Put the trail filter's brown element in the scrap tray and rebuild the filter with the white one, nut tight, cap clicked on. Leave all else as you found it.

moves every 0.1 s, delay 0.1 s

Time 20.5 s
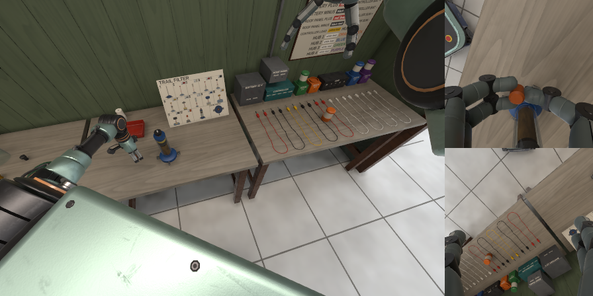C554 R556549362500600500407500536126t500425646i512574647m488574647e557516286 L394681362502600498436503577003t500512630i512490631m488493631e392601287

L479546475500499499500
L484551480
L489552486
L495546491
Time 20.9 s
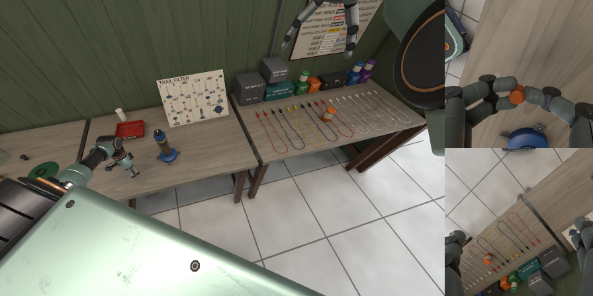C554 R556549362500600500407500536126t500425646i512574647m488574647e557516286 L386701353503600497436504576003t500512630i512490631m488493631e394605283

L499535496500500501500
L500523498
L501514498
L501505498
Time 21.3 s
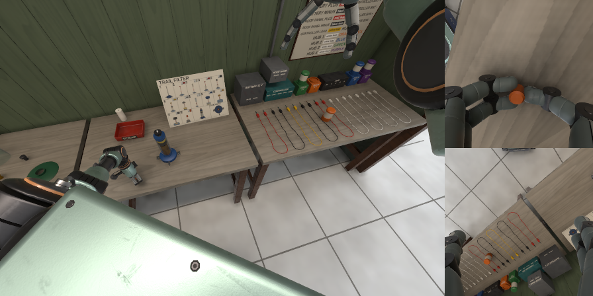C554 R556549362500600500407500536126t500425646i512574647m488574647e556516286 L384715351503600497435504576003t500512630i512490631m488493631e406610291

hold
hold
hold
Lt500496498i500504498m500503498
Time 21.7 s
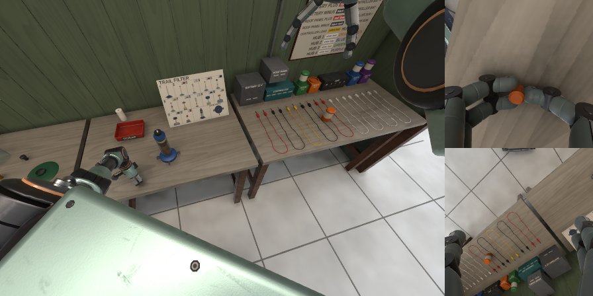C554 R556548362500600500407500536126t500425646i512574647m488574647e557516286 L384716351502600497436504576003t500512630i512490631m488493631e407610293

Lt500499499i500502499m500501499
Lt500501500i500499500m500499500
Lt500502500i500498500m500498500
Lt500503500i500497500m500497500
Lt500504500i500496500m500496500
